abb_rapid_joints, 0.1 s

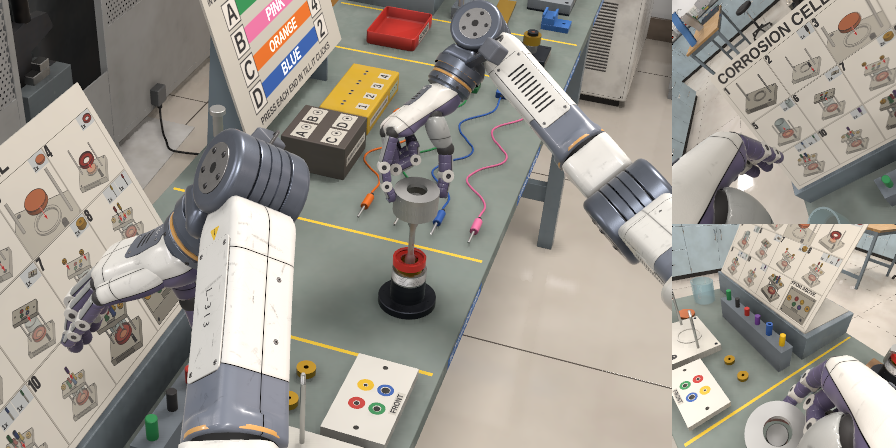R joints 31 65 14 55 91 -110 -37, 431 -601 183, -21 44 -87, 91 42 0, 34, tips 14 13 124, 14 80 125, 6 45 63, -11 43 56, -22 42 51. L joints 89 -5 -63 74 44 -103 64, 598 -114 300, 0 0 -100, -100 0 0, 96, tips 15 12 123, 21 -106 124, 4 -106 125, -13 -107 122, -28 -104 102. Torso joints 655. Base. Camera 269 607 977, 18 -80 -57, -97 -24 3
T_ROB_R: MoveAbsJ [31.5,64.8,14.2,54.8,90.8,-110.5,-37.2], vmax, fine, tool0;
T_ROB_R: g_MoveTo 34.5;
T_ROB_R: Set_thumb [14.0,13.0,124.5];
T_ROB_R: Set_index [13.9,79.9,125.2];
T_ROB_R: Set_middle [6.2,45.0,62.8];
T_ROB_R: Set_ring [-10.6,43.3,55.6];
T_ROB_R: Set_little [-22.1,42.3,50.5];
T_ROB_L: MoveAbsJ [89.3,-4.8,-63.2,74.0,44.5,-102.7,64.1], vmax, fine, tool0;
T_ROB_L: g_MoveTo 96.0;
T_ROB_L: Set_thumb [15.0,12.0,123.1];
T_ROB_L: Set_index [21.1,-105.6,124.2];
T_ROB_L: Set_middle [4.0,-106.2,125.3];
T_ROB_L: Set_ring [-12.6,-106.9,121.5];
T_ROB_L: Set_little [-28.1,-104.4,102.2];
Set_torso [654.8];
Set_base [0.0,0.0,0.0];

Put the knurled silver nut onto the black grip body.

T_ROB_R: MoveAbsJ [31.1,65.8,10.6,53.3,93.8,-108.4,-38.2], vmax, fine, tool0;
T_ROB_R: g_MoveTo 18.9;
T_ROB_R: Set_thumb [16.4,37.3,120.3];
T_ROB_R: Set_index [17.0,55.6,120.8];
T_ROB_R: Set_middle [6.3,45.0,62.7];
T_ROB_R: Set_ring [-10.8,43.7,55.3];
T_ROB_R: Set_little [-21.7,42.2,50.5];
T_ROB_L: MoveAbsJ [89.3,-4.7,-63.2,74.1,44.5,-102.7,64.2], vmax, fine, tool0;
Set_base [0.0,0.2,0.0];
